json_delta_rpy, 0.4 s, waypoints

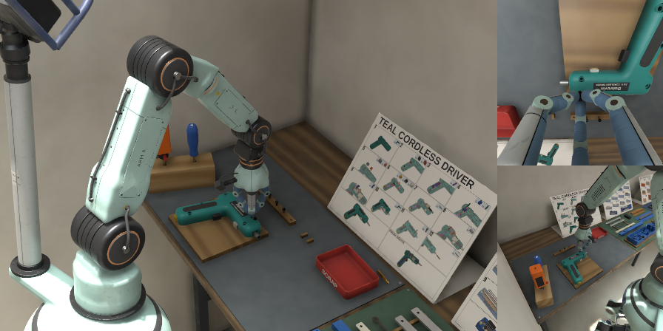R 381 -58 86, 1 1 -100, 78 63 1, 5, tips 0 -10 146, 10 5 147, -9 6 147. Base. Camera -714 -932 1263, 63 50 -59, 63 -78 0

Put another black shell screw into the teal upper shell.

{"arm": {"position": {"x": -18.2, "y": 10.6, "z": -4.9}, "rotation": {"roll": 0.2, "pitch": 0.4, "yaw": 0.1}, "grip": 0.00, "thumb": {"thumb_x": 0.0, "thumb_y": 2.7, "thumb_z": -1.3}, "index": {"index_x": -4.7, "index_y": -2.2, "index_z": -2.4}, "middle": {"middle_x": 4.9, "middle_y": -2.4, "middle_z": -2.5}}}
